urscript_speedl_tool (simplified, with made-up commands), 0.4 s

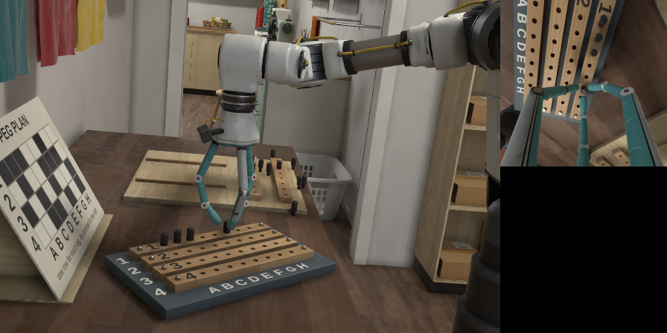R -5 395 1035, 0 100 -1, -38 0 93, 21, tips 0 -17 200, 15 8 199, -15 8 199. Base. Camera 453, 2 27 96, 100 -9 0

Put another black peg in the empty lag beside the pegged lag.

speedl(in_tool([-0.063, 0.129, -0.043, 0.00, -0.02, -0.08]), a=5)
rq_move(224)
set_thumb([0.000, 0.000, 0.000])
set_index([0.000, 0.000, 0.000])
set_middle([0.000, 0.000, 0.000])
set_base([0.000, 0.000, 0.000])
